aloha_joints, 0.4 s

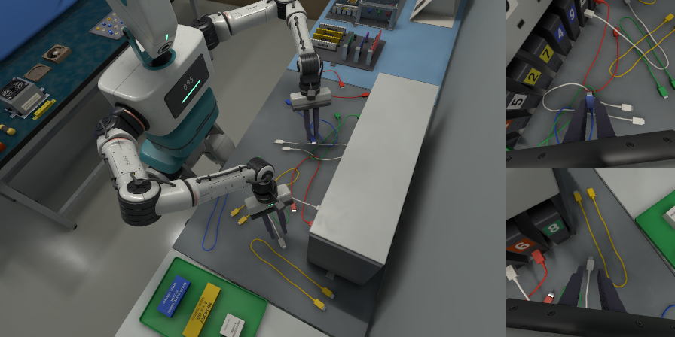R joints 109 31 -123 98 83 -71 109, 535 -220 58, 25 -23 -94, -66 -75 0, 30. L joints 95 50 -99 107 91 -62 1, 500 149 90, 21 -31 -93, -83 -56 0, 16. Torso joints 320. Base. Camera 712 -481 968, -33 41 -85, 88 46 -13
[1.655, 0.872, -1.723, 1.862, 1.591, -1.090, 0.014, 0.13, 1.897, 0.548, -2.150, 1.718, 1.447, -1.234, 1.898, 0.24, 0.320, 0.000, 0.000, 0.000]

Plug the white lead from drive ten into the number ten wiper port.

[1.679, 0.752, -1.745, 1.875, 1.434, -1.113, 0.496, 0.00, 1.897, 0.549, -2.150, 1.718, 1.448, -1.234, 1.897, 0.24, 0.320, 0.000, 0.000, 0.000]
